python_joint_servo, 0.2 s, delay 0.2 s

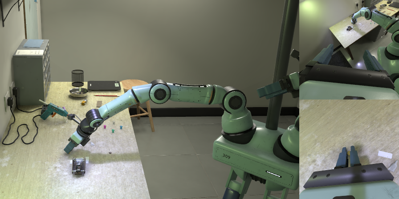R joints 45 60 -4 43 141 -30 51, 408 -738 23, 18 -56 -81, -95 -31 0, 13. L joints -12 -21 0 117 36 61 77, 265 61 475, 25 -81 -52, -94 -7 -34, 94. Torso joints 326. Camera 1459 436 907, -76 -53 -37, -59 80 6
right.servo_j([0.791, 1.047, -0.073, 0.755, 2.459, -0.519, 0.884])
right.gripper.move(0.013)
left.servo_j([-0.209, -0.369, -0.007, 2.037, 0.636, 1.065, 1.345])
left.gripper.move(0.094)
torso.move(0.326)

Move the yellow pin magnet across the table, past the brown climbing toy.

right.servo_j([0.774, 0.979, -0.088, 0.849, 2.444, -0.496, 0.908])
right.gripper.move(0.011)
